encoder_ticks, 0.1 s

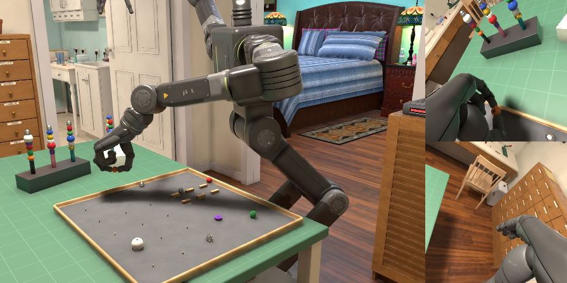R joints 3 128 31 92 120 -77 21, 416 -369 479, 0 0 -100, 100 0 0, 96, tips 15 -12 123, 21 106 124, 4 106 125, -13 107 122, -28 104 102. L joints 82 77 -92 108 72 -42 18, 476 352 60, 1 0 -100, -94 33 0, 5, tips 18 -33 106, 19 -60 107, 7 -45 63, -10 -42 56, -21 -41 51. Torso joints 259. Base. Camera 479 1350 423, -24 -93 -28, -97 26 -1
2084,3510,2400,3091,3412,1172,2282,96,15,-12,123,21,106,124,4,106,125,-13,107,122,-28,104,102,2986,2929,1004,3280,2872,1565,2249,5,18,-33,106,19,-60,107,7,-45,63,-10,-42,56,-21,-41,51,259,0,0,2048

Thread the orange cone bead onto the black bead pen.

2084,3510,2401,3091,3412,1171,2282,96,15,-12,123,21,106,124,4,106,125,-13,107,122,-28,104,102,3015,2890,1034,3339,2828,1483,2353,0,18,-36,105,19,-56,106,7,-45,63,-11,-42,56,-21,-41,51,259,0,0,2048
